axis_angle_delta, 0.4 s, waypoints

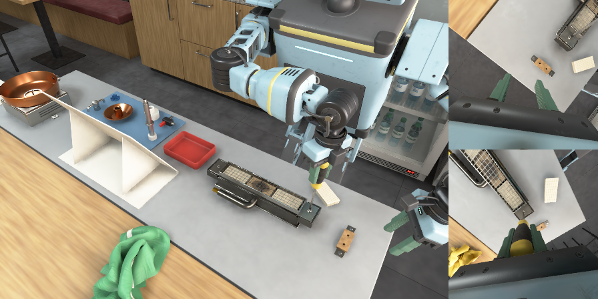R 415 135 201, -1 0 -100, -91 42 1, 29. L 458 345 153, 16 -34 -93, -90 -44 1, 51. Base. Camera 1013 268 802, -60 -44 -67, -58 82 -1

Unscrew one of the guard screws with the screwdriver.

right position: -0.1 -0.1 0.0; rotation: 0.00 0.00 -1.00 54.0; gripper: 0.0
left position: 0.0 0.0 0.0
base: 0.0 0.0 0.0
